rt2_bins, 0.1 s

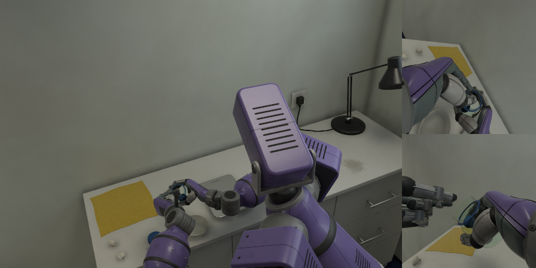R 517 -156 139, 81 37 -46, 58 -63 52, 30, tips 15 22 123, 20 73 124, 5 62 124, -13 68 120. L 489 -119 204, 8 -96 -26, -94 -16 29, 5, tips 15 -33 124, 16 -61 126, 6 -44 74, -10 -40 66. Camera -30 694 1078, 36 -75 -56, -92 -39 -7

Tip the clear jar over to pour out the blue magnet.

0 128 127 131 114 128 128 215 128 128 128 128 128 128 128 128 128 128 128 128 128 130 128 116 133 129 243 128 128 128 128 128 128 128 128 128 128 128 128
